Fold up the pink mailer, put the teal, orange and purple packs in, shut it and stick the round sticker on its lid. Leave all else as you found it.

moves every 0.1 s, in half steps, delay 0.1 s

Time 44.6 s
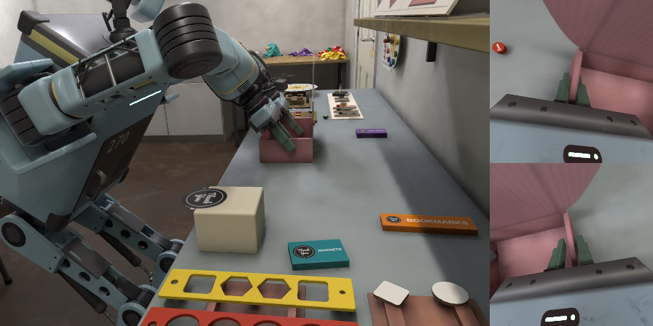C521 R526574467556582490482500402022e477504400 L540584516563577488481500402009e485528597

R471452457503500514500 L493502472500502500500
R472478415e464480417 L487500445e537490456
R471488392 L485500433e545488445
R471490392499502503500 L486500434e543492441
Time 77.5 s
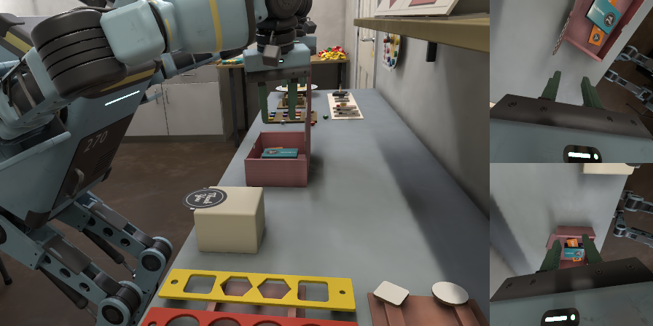C521 R517544416501598519400500507040e448507374 L534544494494598482400495503040e489515560

R572488514505532504500 L560490457495530496500
R562496508504516502500 L552496466496514498500
R529500502501506502500 L525498483
hold
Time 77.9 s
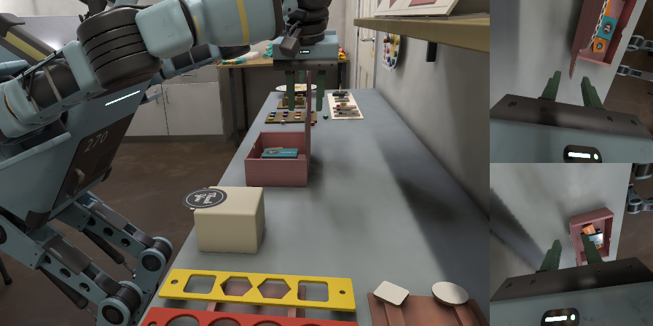C521 R529542418501598521403496523040e456507387 L544543487493598480402497517040e491514546

hold
R500500500
hold
hold
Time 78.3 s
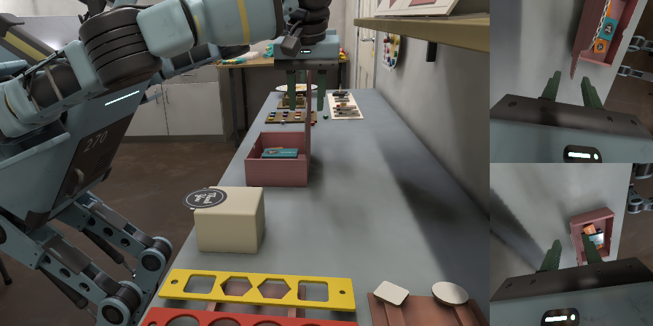C521 R529542418502598521403497522040e456507387 L543542487494598480401497517040e491514546

L501500502
hold
hold
hold
R499516503499504498484 L497518495500500500484e501502506
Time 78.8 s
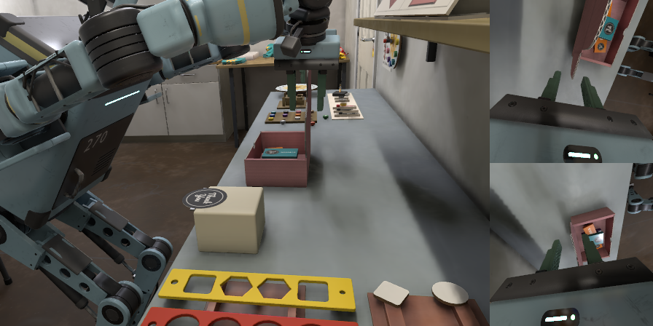C521 R529542418502598521403497522040e456507387 L544542488494598480401497517040e491514546

R497532506499508498500 L494534490500498500500
R496540505500508500500 L493540488
R496536505500508500476e496508484 L494536490500498500476
R498524504e494502490 L496522493
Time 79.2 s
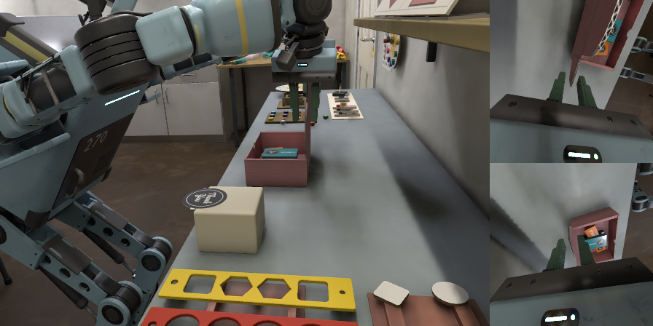C521 R528550419503598520404498528010e455509382 L542550485494598480401497515010e491517548

L496508498500498500500
hold
hold
hold
R501502502500506500500 L499502498500496500500
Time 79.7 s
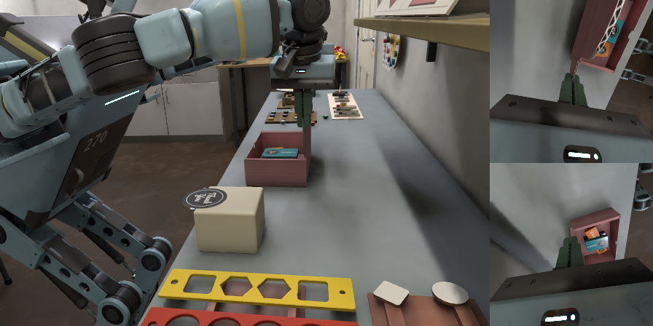C521 R528550419504598520404498528002e454509382 L542551485495598480401498514002e491518549

R493504511498534497500 L489506493502466496500
R485506522494564494500 L477508488505434493500
R480510530495578491500 L469512481503422489500e495490535
R481512536498580488500 L467514475499420489500e492486530
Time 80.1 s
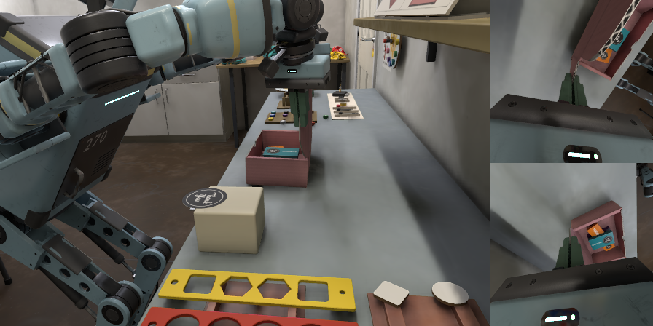C521 R525551421512598514418502558002e450506377 L539551485505598482402502481002e490516556

R481512539501578486500 L465514471494422490500
R481512539506576485500e483464503 L467514470489424488500
R479510540509574483500 L468514472486424487500
R479510540510572481500 L466512473483424487500
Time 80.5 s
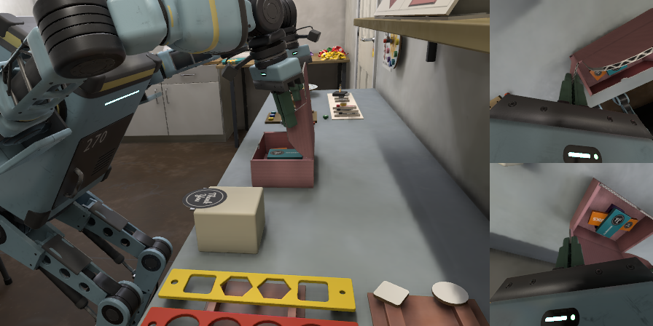C521 R521552426529596502468508594002e445498376 L532552482525596487431508428002e489514560

R480508537512570477500 L466512476479430484500
R477508532513564474500e498486508 L468512479478436482500e497488495
R479514523507544468500e502512492 L473518488481454474500
R483526514500522459500e506534478 L478528494484474463500
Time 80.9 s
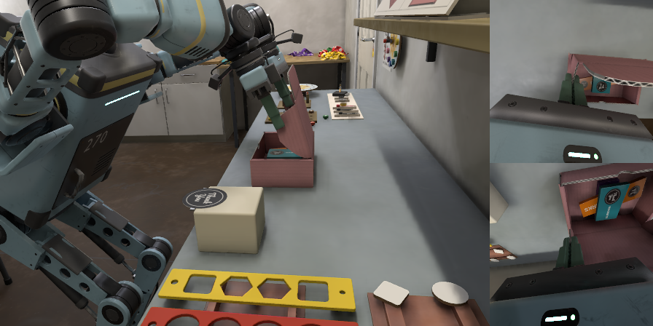C521 R516554431542591492515502599002e444494378 L526554479541591490473502404002e489512560

R484530509495508455500e507542475 L481534499487488457500
R483530507492502454500e508534486 L482536501490496455500
R481530506490500455500e511522499 L482536501492500454500
R481530506490500455500 L481536504492500454500
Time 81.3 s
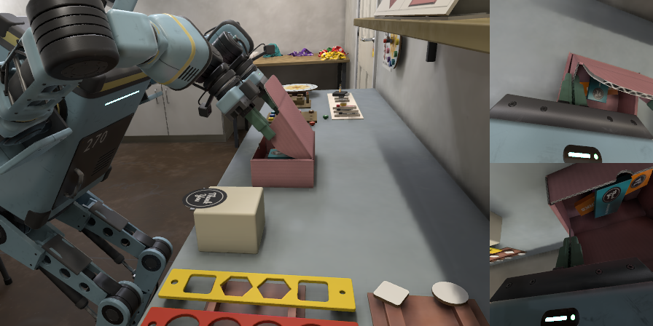C521 R513561433567572485525497597002e445502373 L522560478567573487485497401002e488514563

R482528508490500458500 L481534504492500454500
R482528508490500458500 L481532504493500456500
R485518506494498469500 L487522501494500469500
R491504505
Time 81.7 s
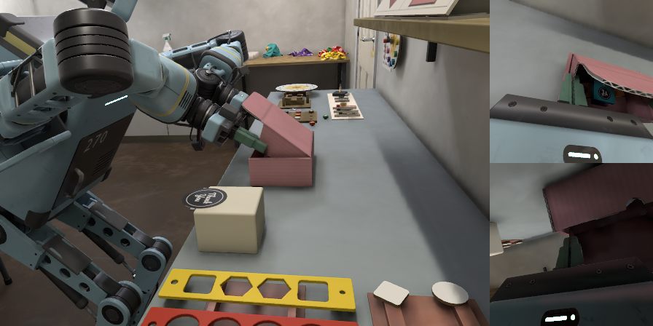C521 R509567434587546480524496597002e450509376 L518567479587546483483496402002e490521561

hold
hold
R500498504500498500528 L502502499503498498500
hold
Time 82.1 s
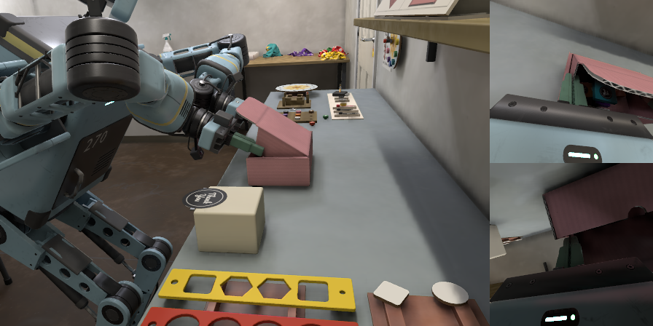C521 R508568434589541480524496597002e452510377 L517568479589541481482495402002e491523560

hold
L502498499499500498500
hold
hold
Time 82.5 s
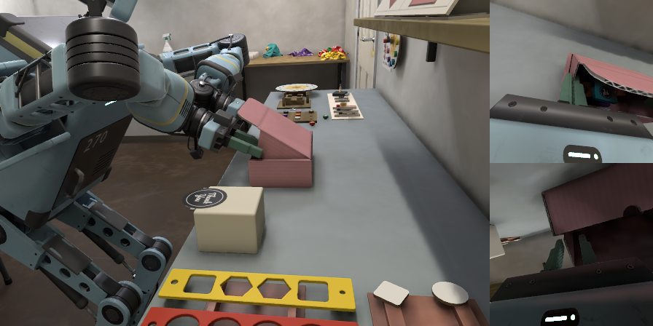C521 R507568435589541481523496597030e452510377 L517568479589541482482496402002e491523560

R499500498 L500500500
R473488488e486484487
R439472473e467474466 L500500500500500500500
R450472444500498504500e438478436 L505490502505502509500
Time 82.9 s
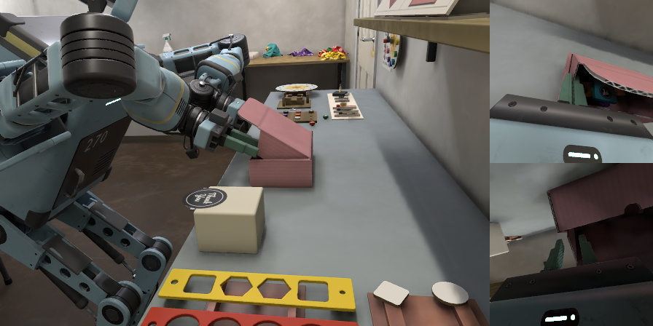C521 R501565432589541481523496597030e448507374 L517568479589541482482496402002e491523560

R487486416501498513500e414506404 L510480501510504522500
R524498417502500524500e418522413 L512474500512506530500e490460524
R550502437504500532500e446524445 L512472500513506532500e489460520
R562500456505498536500e471510473 L514470504513508532500e488464516
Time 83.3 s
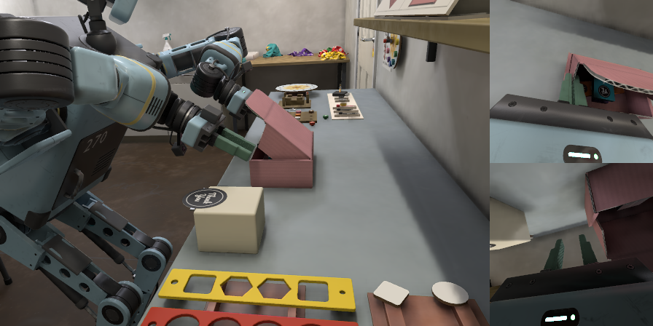C521 R504563416581555482523498597030e433510357 L519563479578560484479501402002e489515564

R563500462506496538500e490494494 L513474502512508530500e490472510
R563500464507496537500e506488510 L507482501506504519500
R563502469506496535500e521490520 L502492499502502508524
R566506483506498535500e542492538
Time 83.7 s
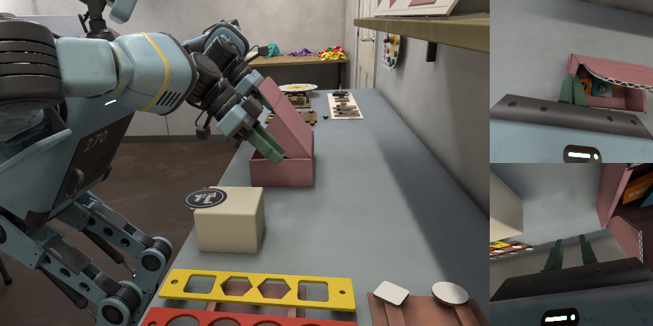C521 R518564408563577487521500598030e434509358 L521559480567573485474504403002e487511566

R573508500507498537500
R573512516506498535500
R572514526507500533500
R567518540506500527530 L481498504499500498500
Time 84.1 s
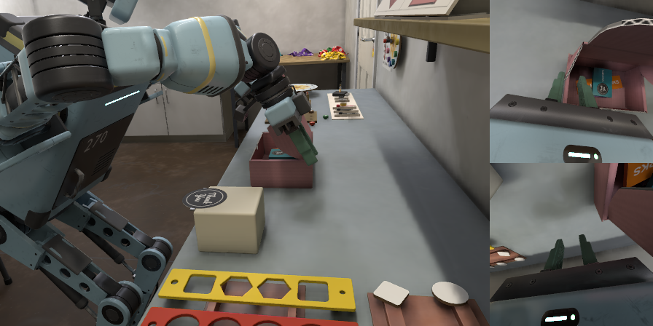C521 R534566411540591492520500598030e448510372 L521559480567572485474504403026e487511566

R562524564505500520500 L440494508
R549530583502500512500 L414504503497496495500e500488484
R538532596500500504500 L416530486494494490500e510498453
R531534600 L427554465493494488474e519518420
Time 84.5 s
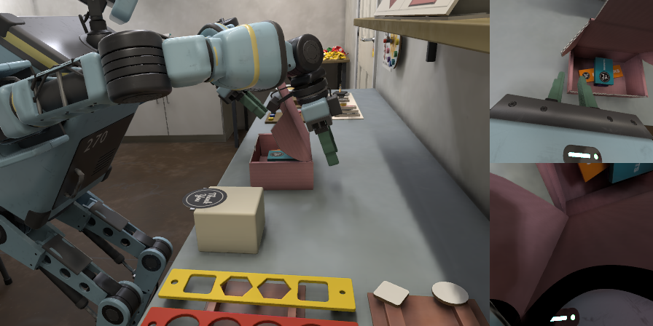C521 R544571426530595494519500598060e459515388 L508560480570570485476503403026e487510565

R530536598 L445564451494494490500e521528403
R523530581 L464564436496494493500
R512514541 L492560424
R496512514 L513550430499500498500
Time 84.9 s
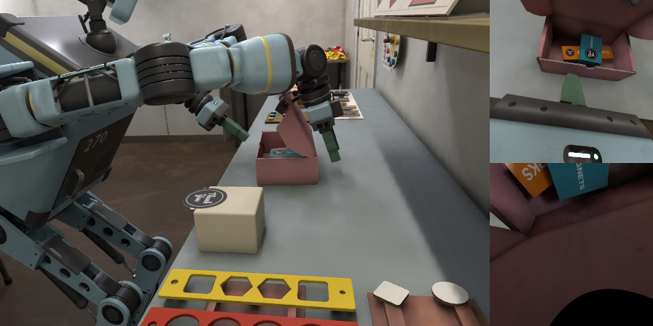C521 R549576445530595494519500598060e466520408 L497573468575565485480500402000e491515545

R481514506 L529526458
R468514513 L529506486e502498499
R465516515 L515498498
R471520514498500492500 L510498501500500500500
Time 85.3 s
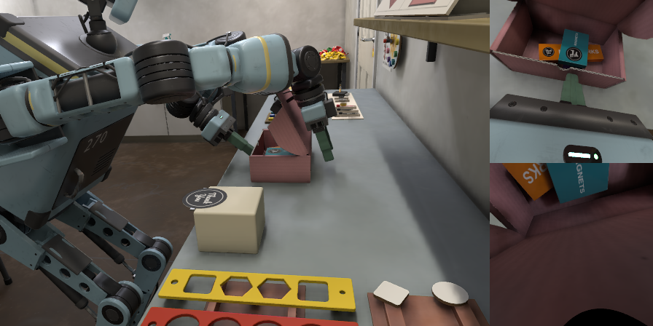C521 R545577447529595494520500598060e465519407 L500578461575565485480500402000e492520536

R484532512497500483500
R491540512495500480500 L507484501500498500500
L487456505500498504500
R494542506 L468436509500500509500
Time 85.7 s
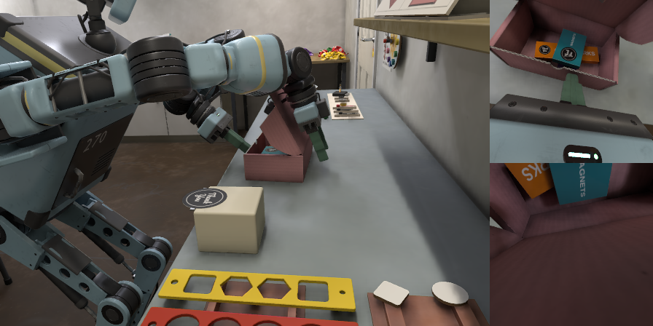C521 R543577448533594495520499598060e465518404 L498577461573567485480501402000e492519536

L464414509499498507500e489450509
L456422511503500510500e487446510
L473418506501500506500
L497416502500500504500
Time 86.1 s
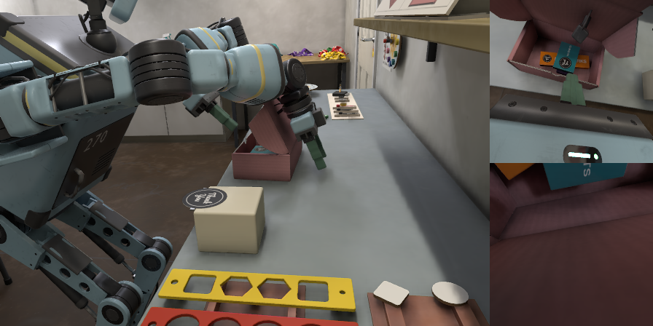C521 R542583449537593492520500598060e465519403 L489558463568572486480500402000e489508539

L519414496
L523430496501500502500
L512464498
hold
